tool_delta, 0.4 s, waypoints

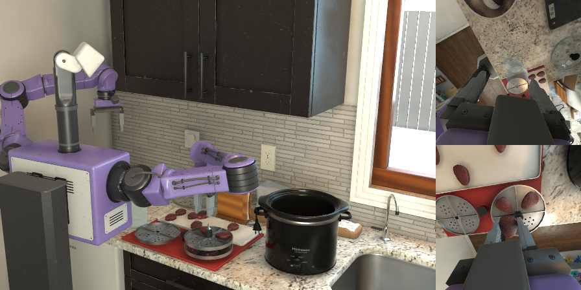R -43 718 1696, 0 100 1, 85 1 -52, 38. L -426 504 1996, 0 100 0, 92 0 39, 94. Base. Camera 1780, 0 27 96, 100 -1 0

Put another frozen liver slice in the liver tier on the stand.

R452561536499499500496 L500500500500500500500
